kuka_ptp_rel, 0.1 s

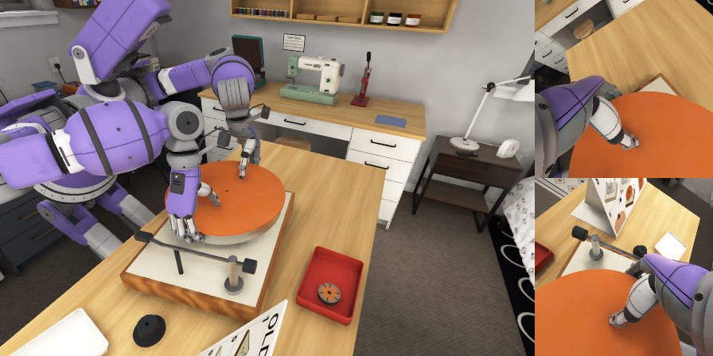R joints 146 54 -102 107 93 -100 151, 511 -242 1000, 19 39 -90, -11 -90 -42, 72, tips 15 3 124, 22 90 125, 5 91 125, -12 91 121. L joints 141 9 -99 79 102 -98 156, 537 -31 999, 4 -42 -91, -6 -91 42, 72, tips 15 -3 125, 21 -90 125, 4 -91 125, -13 -91 121. Torso joints 354. Base. Camera 741 -649 1423, -19 80 -56, 97 25 3

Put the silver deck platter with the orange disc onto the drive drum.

R: PTP_REL {A1 -0.20, A2 0.05, A3 -0.05, A4 0.13, A5 -0.17, A6 0.18, A7 0.10}
R: GRIP(57.8)
L: PTP_REL {A1 -0.23, A2 0.04, A3 -0.08, A4 0.16, A5 -0.19, A6 0.18, A7 0.12}
L: GRIP(57.6)
